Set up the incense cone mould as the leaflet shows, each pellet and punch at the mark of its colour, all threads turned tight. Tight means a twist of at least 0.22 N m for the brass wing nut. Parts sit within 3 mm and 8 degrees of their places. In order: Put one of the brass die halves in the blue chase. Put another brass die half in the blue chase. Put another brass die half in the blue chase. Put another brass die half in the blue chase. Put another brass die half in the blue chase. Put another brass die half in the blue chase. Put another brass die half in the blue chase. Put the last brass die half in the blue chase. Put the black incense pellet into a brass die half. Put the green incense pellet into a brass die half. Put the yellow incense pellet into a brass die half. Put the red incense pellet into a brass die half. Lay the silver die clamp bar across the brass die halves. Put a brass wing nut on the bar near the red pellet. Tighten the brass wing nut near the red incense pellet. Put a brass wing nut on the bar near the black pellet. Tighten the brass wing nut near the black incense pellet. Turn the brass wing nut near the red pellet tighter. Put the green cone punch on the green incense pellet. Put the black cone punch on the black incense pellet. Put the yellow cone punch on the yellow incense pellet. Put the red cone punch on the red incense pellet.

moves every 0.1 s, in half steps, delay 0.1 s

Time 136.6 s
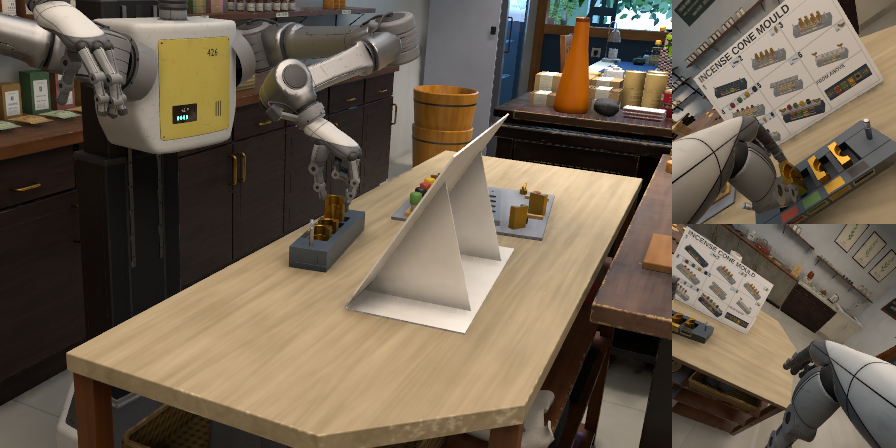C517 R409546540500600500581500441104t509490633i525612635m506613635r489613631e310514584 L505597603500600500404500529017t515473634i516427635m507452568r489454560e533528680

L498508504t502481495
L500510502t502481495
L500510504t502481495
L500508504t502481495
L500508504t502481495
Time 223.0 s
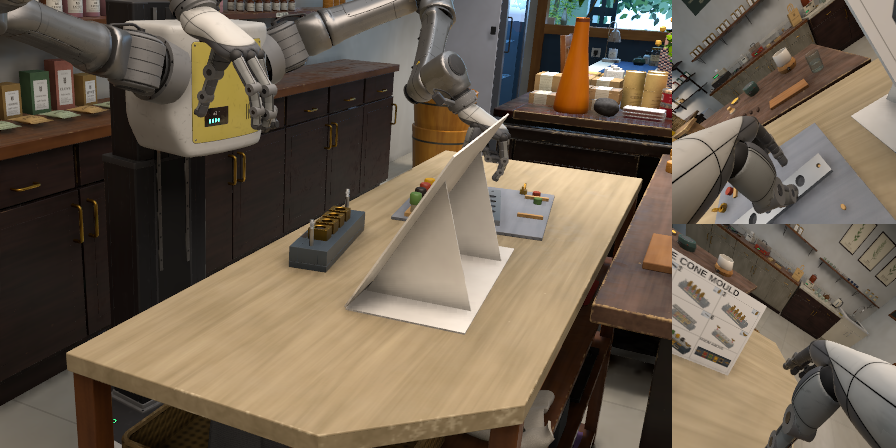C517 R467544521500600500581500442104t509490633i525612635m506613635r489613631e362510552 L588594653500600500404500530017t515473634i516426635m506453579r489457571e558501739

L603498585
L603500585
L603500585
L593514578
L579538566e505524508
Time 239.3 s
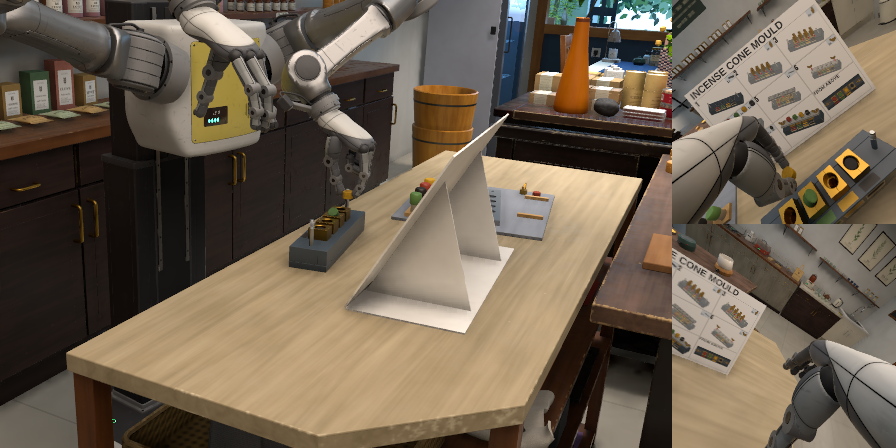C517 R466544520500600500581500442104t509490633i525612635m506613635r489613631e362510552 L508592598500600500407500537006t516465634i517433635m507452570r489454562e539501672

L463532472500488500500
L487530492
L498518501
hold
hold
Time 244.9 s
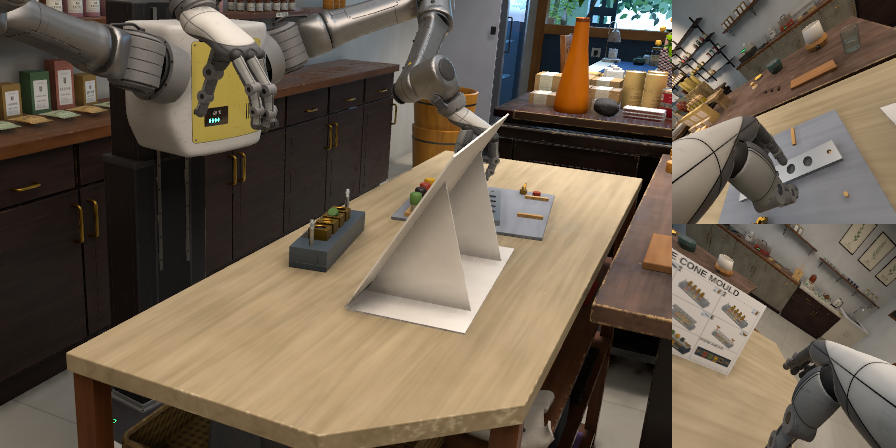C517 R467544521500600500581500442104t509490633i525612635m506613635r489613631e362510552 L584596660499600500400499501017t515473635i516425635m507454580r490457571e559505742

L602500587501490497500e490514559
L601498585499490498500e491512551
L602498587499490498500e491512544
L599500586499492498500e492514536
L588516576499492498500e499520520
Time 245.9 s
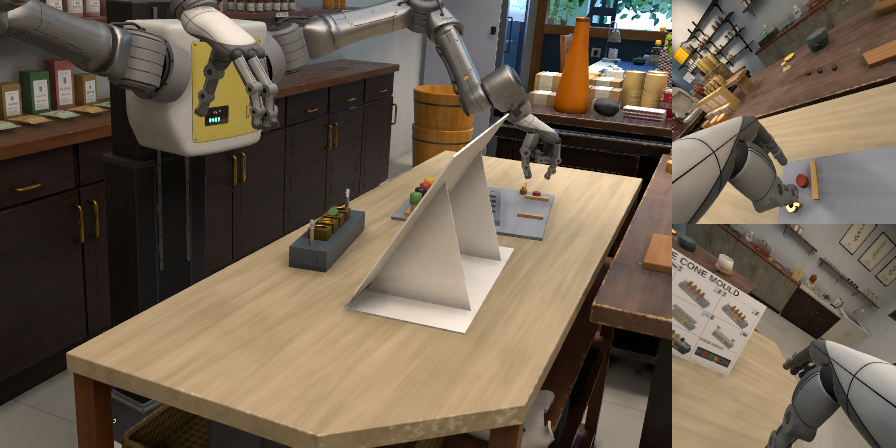C517 R467544521500600500581500442104t509490633i525612635m506613635r489613631e362510552 L627605696499600500401500488017t515473635i516425635m507454580r490457571e557514761

hold
hold
hold
hold
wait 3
L500506500t500498500
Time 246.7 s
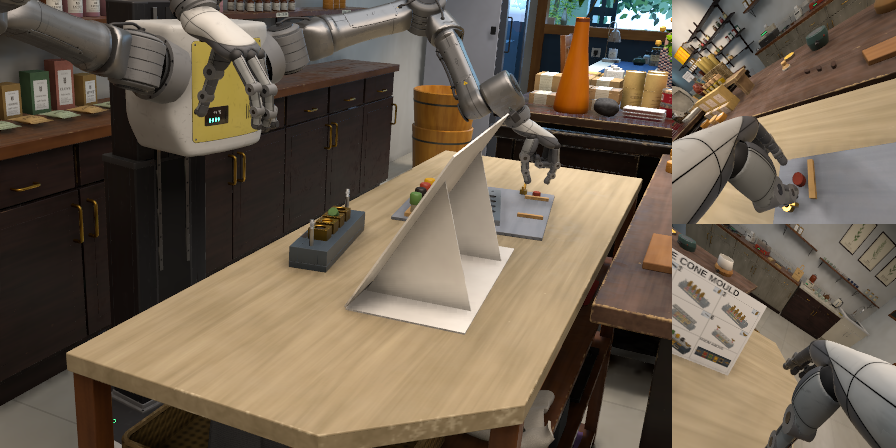C517 R467544521500600500581500442104t509490633i525612635m506613635r489613631e362510552 L627606696500600500401500488017t515473635i516425635m507454580r490457571e557515761

L503514498
L503524498t501494499i501504500m500499499r500500499
L502528499t500499500i500500501m500499500r499500500
L498524501i500499500
L498518501i500501500m500500501r500500501
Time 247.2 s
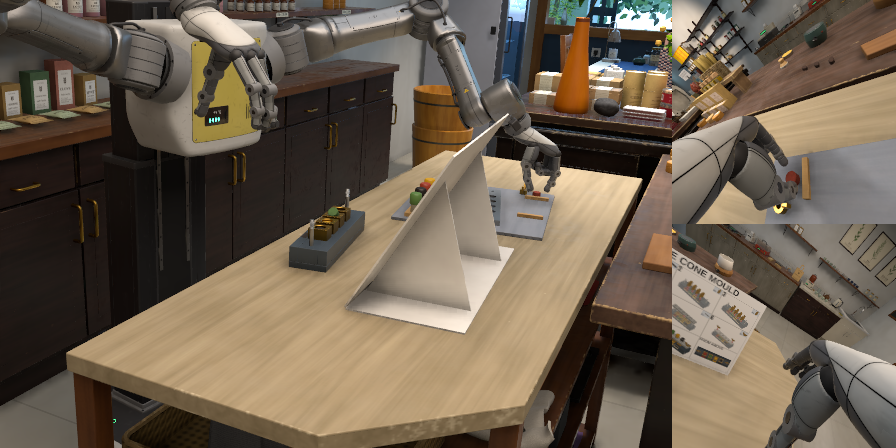C517 R467544521500600500581500442104t509490633i525612635m506613635r489613631e362510552 L628612695500600500401500488013t515469634i516426636m507453579r489457571e559517759

L498508501
hold
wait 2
Lt501496500i500503500
Lt501494500i500505500
Lt501495500i500505500
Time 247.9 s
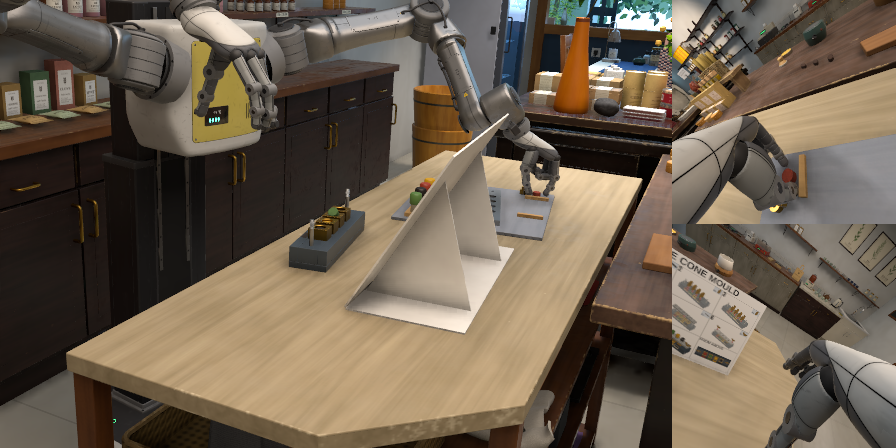C517 R467544521500600500581500442104t509490633i525612635m506613635r489613631e362510552 L627614695500600500401500488012t515469635i517428636m507453580r489457572e559518758

Lt500498499i500503499
Lt501493498i501507498m500500498r500500498
Lt501492498i501507498m500500496r500500497
L498486501t501493498r500500497
L498462501t500493498m500500497r500500497e494478499
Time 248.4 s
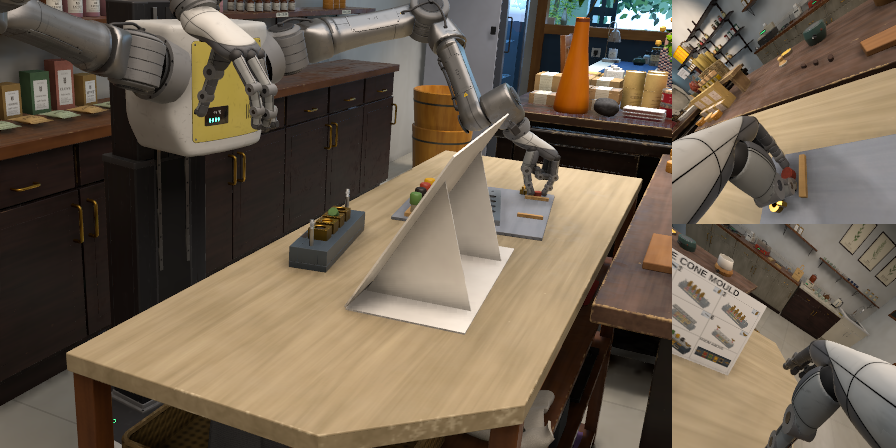C517 R467544521500600500581500442104t509490633i525612635m506613635r489613631e362510552 L627614695500600500401500488005t516464634i517433635m507453578r489457570e559518759

L490432495500502500500t500494498m500500497r500500497e487464506
L473406484500504500500t500494498m500500497r500500497e482454512
L447406466500506500500t500494498m500500497r500500497
L419426445501508502500t500494499m500500497r500499497
L399458432501510502500
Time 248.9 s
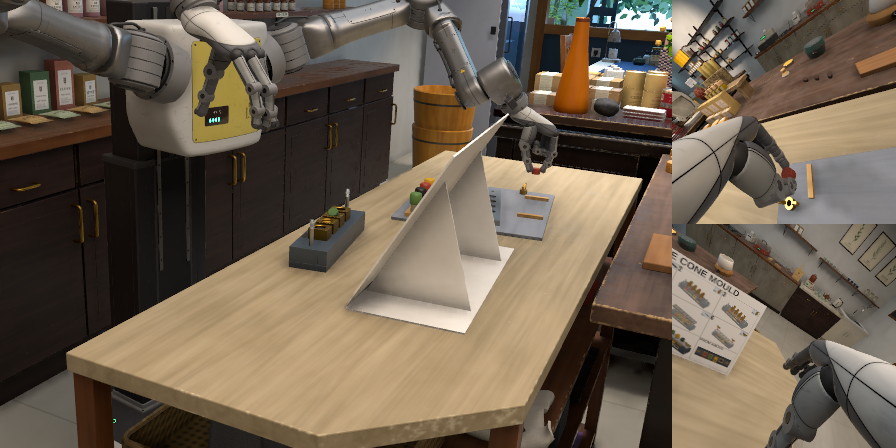C517 R467544521500600500581500442104t509490633i525612635m506613635r489613631e362510552 L622597692501600500400501490005t516464634i517433635m507453573r489457565e555510762

L389482424501512502500t500494499m500499497r500499498e504478466
L385496422501512502500e508480454
L385500422501512502500t500494498r500498499e512484445
L383500423501512502500e513488436
L383500423501512502500e514486426
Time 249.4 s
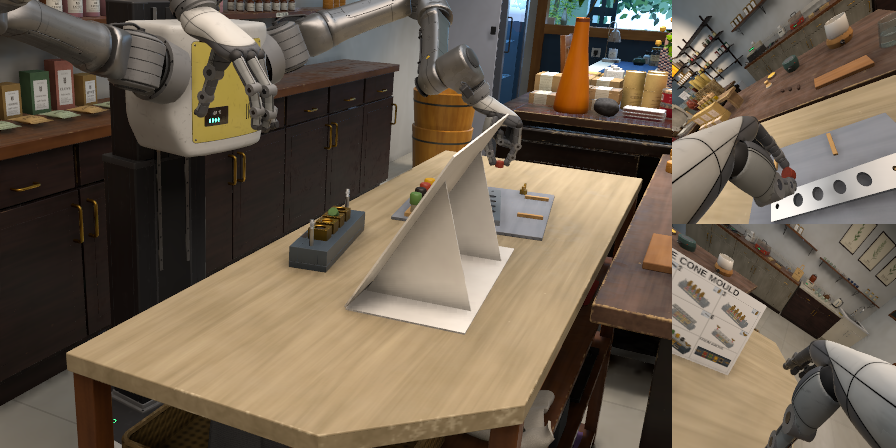C517 R467544521500600500581500442104t509490633i525612635m506613635r489613631e362510552 L595591673501600500400501500006t516464634i517433635m507452569r489455562e556504755

L385498422499512503500e512488416
L385500422499512503500e509486408
L383500423499514503500e504488400
L386500424500514500500e501488395
L386498424500514500500e493490387
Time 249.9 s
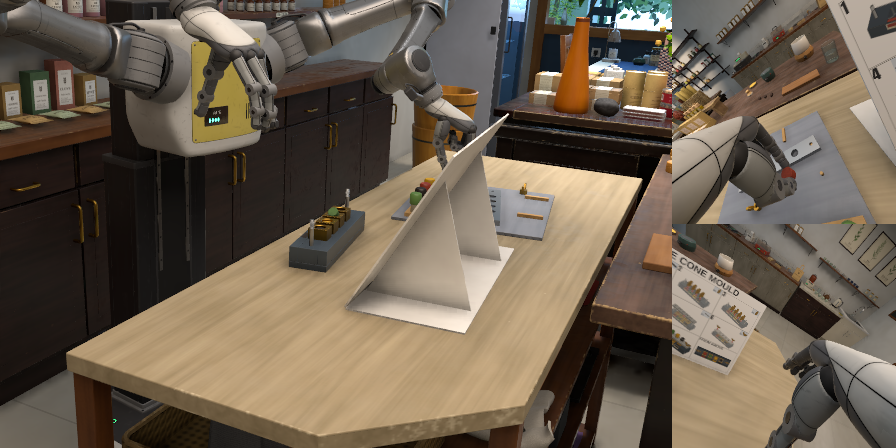C517 R467544521500600500581500442104t509490633i525612635m506613635r489613631e362510552 L565591652500600500401500511006t516464634i517433635m507452569r489454562e558501733

L386498424501512502500e486490383
L387500426499512503500e476488382
L387500426498512501500
L387498426498512501500
L387498426501510502500
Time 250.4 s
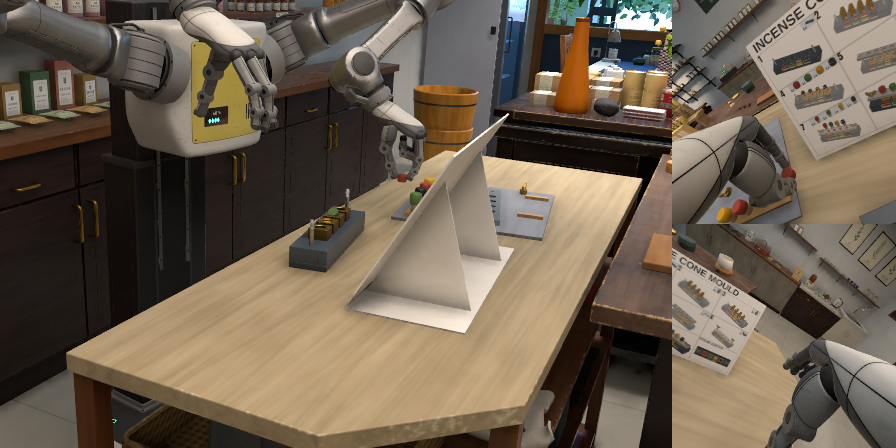C517 R467544520500600500581500442104t509490633i525612635m506613635r489613631e362510552 L536591632501600500402501522006t516464634i517433635m507452569r489454562e553497703

L392500429501508502500e443500387
L397506433498508501500e442504397
L421518449498506501500e454516418
L455534472
L483534492
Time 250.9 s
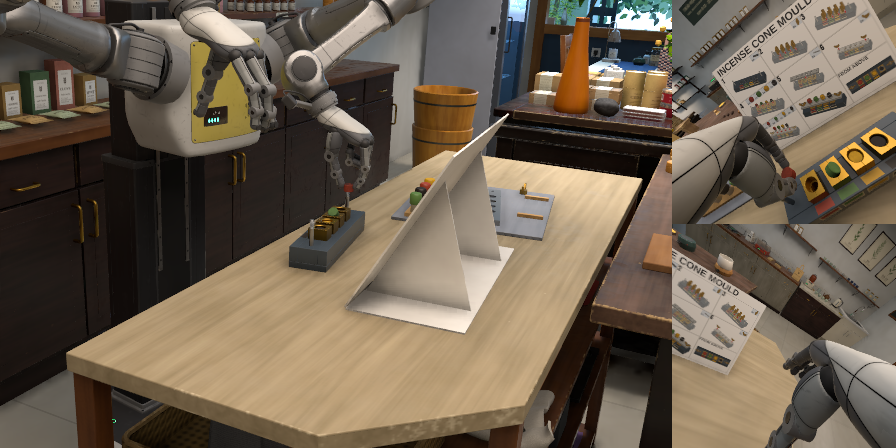C517 R466544520500600500581500442104t509490633i525612635m506613635r489613631e363510552 L509593613501600501404500529006t516464634i517433635m507452569r489454562e540498675

L496518501
hold
hold
hold
hold
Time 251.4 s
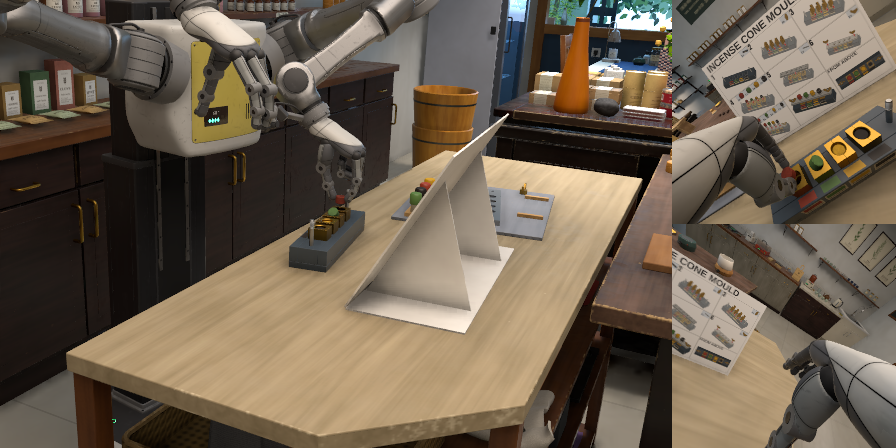C517 R467544521500600500581500442104t509490633i525612635m506613635r489613631e363510552 L507598612500600500404500529006t516464634i517433635m507452569r489454562e539502671

hold
hold
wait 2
L499500503499500498500
L499504503499500496500
L501508502499500496500
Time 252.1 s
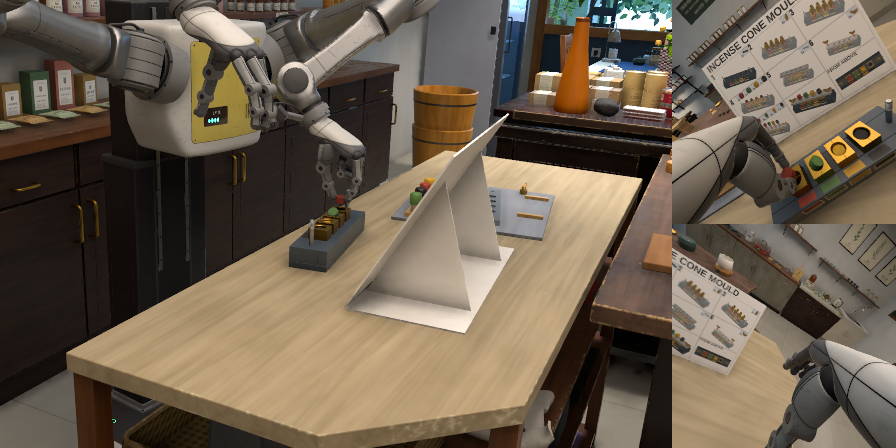C517 R467544521500600500581500442104t509490633i525612635m506613635r489613631e363510552 L507598612500600500404500529006t516464634i517433635m507452569r489454562e539502671

L500510500499500496500
L498510501
L499508503
L501508504
L501508504
